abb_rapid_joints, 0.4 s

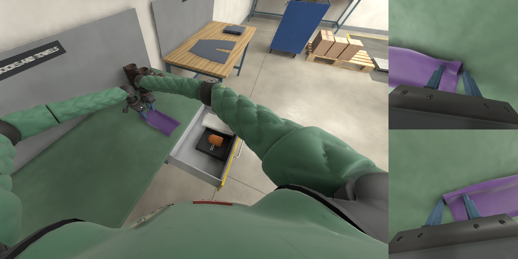R joints 72 -6 -92 47 82 -82 -83, 872 217 215, -13 -2 -99, -68 -72 11, 46. L joints 68 47 -89 90 81 -70 -1, 807 269 215, -1 -14 -99, 70 71 -11, 46. Torso joints 789. Base. Head -8 54. Camera 135 -6 917, 58 -8 -81, -14 -99 0
T_ROB_R: MoveAbsJ [71.6,-5.6,-92.3,46.6,82.0,-82.3,-83.1], vmax, fine, tool0;
T_ROB_R: g_MoveTo 45.5;
T_ROB_L: MoveAbsJ [67.8,46.7,-89.1,90.0,80.5,-69.7,-0.9], vmax, fine, tool0;
T_ROB_L: g_MoveTo 45.9;
Set_torso [789.3];
Set_base [0.0,0.0,0.0];
Set_head [-8.0,53.9];

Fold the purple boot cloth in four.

T_ROB_R: MoveAbsJ [71.3,-5.9,-92.3,45.8,82.3,-82.9,-83.6], vmax, fine, tool0;
T_ROB_R: g_MoveTo 0.4;
T_ROB_L: MoveAbsJ [67.5,46.7,-89.0,90.0,80.7,-69.4,-0.9], vmax, fine, tool0;
T_ROB_L: g_MoveTo 15.4;
Set_torso [788.2];
Set_base [0.1,0.1,0.0];
